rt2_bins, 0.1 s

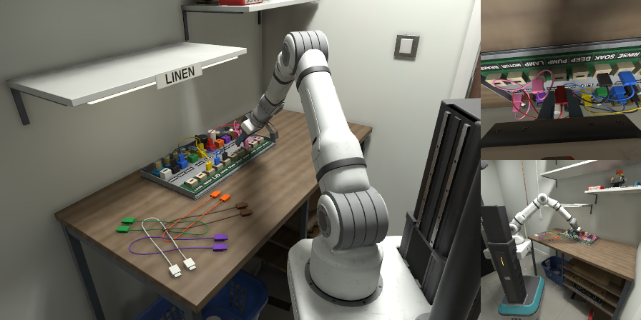R 277 -678 85, 50 -37 -78, 60 80 0, 21. Base. Camera 268 553 651, 1 -88 -47, -100 1 -4

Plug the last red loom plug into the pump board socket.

0 128 129 124 128 128 128 255 128 128 128
